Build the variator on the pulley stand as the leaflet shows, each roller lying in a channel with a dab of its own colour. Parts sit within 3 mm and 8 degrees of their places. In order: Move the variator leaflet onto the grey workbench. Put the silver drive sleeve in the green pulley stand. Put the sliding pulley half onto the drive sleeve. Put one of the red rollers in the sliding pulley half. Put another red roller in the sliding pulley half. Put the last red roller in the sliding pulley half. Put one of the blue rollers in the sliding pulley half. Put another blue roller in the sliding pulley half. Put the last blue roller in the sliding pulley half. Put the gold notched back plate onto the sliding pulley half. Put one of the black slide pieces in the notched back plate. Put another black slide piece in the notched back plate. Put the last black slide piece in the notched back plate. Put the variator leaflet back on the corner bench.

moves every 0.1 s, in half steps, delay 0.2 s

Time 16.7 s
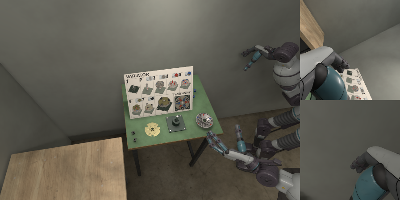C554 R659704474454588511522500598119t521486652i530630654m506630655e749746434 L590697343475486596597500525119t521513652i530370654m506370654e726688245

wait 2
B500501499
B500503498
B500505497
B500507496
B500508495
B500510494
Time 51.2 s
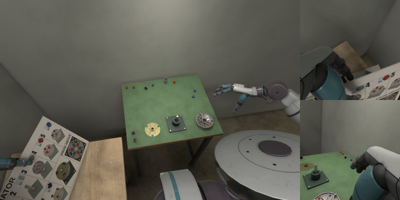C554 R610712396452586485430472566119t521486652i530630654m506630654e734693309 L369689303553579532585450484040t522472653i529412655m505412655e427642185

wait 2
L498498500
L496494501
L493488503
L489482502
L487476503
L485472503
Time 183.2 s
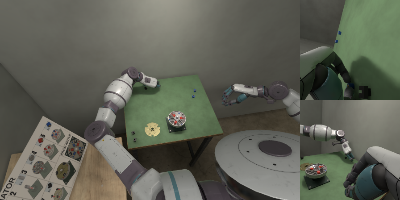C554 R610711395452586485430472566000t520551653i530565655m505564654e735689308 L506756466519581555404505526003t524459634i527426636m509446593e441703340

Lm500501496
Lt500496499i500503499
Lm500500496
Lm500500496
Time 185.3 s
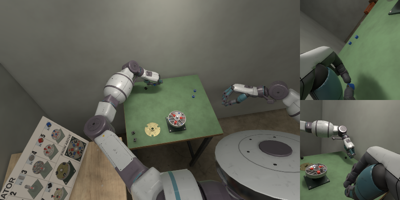C554 R610711395452586485430472566000t520551653i530565655m505564654e735689308 L509748460519595527402519501003t524459633i527427636m509445584e441696344

L521498472461466481500e485504484
L522500468461462481500
L525502463461462481500
L525506461463462483500
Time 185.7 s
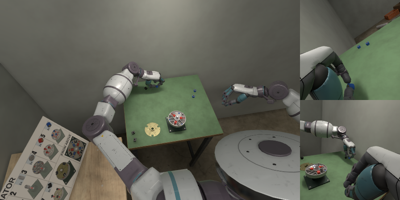C554 R610711395452586485430472566000t520551653i530565655m505564654e735690308 L513747454527596505407527473003t524459633i527427636m509445584e440695343

L525506461467464484500
L523506460469464485500
L524508458469466485500e469494466
L523508460470468487500
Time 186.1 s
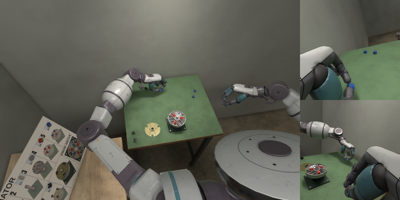C554 R610711395452586485430472566000t520551653i530565655m505564654e735689308 L519747446538592490422526444003t524459633i527427636m509445584e434696337

L525506461472470487500
L523510460472472487500
L523510460474474488500
L521508464476476488500
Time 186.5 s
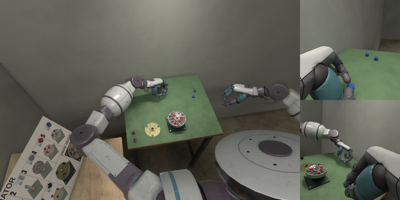C554 R610711395452586485430472566000t520551653i530565655m505564654e735689308 L524749437549585482439519423003t524459633i527427636m509445584e428695331

L523510464477478491500
L520510468479482491500e485488486
L520512468481484492500e488488489
L517512471481486492500
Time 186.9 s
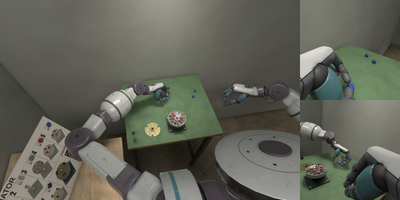C554 R610711395452586485430472566000t520551653i530565655m505564654e735689308 L529750430558578477454509412003t524459633i527427636m509445584e424694326

L516510473483488492500
L516514477485490493500
Ri500498499 L515514479487492493500
L512516484489494495500
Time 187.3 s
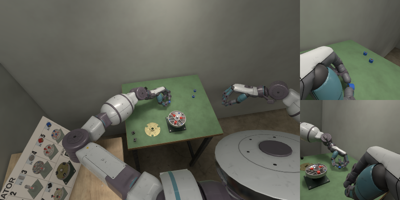C554 R610711395452586485430472566000t520551653i530565655m505564654e735689308 L533752424565571474463500407003t524459633i527427636m509445584e422692324

L509518490491496496500
L505516495
L502514498498498500500
hold
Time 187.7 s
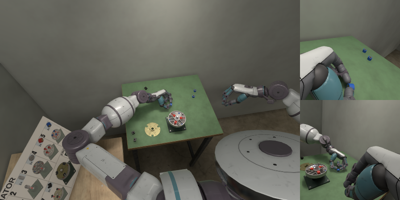C554 R610711395452586485430472566000t520551653i530565654m505564654e735689308 L535755421569567471466495406003t524459633i527427636m509445584e422693323

hold
hold
Lt500499499i500502499
Lt501500500i500501500
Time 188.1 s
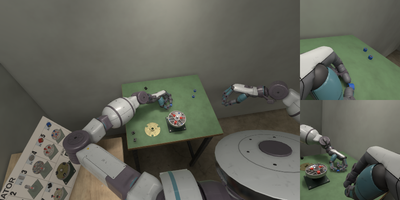C554 R610711395452586485430472566000t520551653i530565654m505564654e735689308 L535757421569567472467494406003t524459633i527427636m509445584e422694323

Lt500501500i500499500
Lt500501500
Lt500502500i500498500
Lt500504500i499495500m500500503
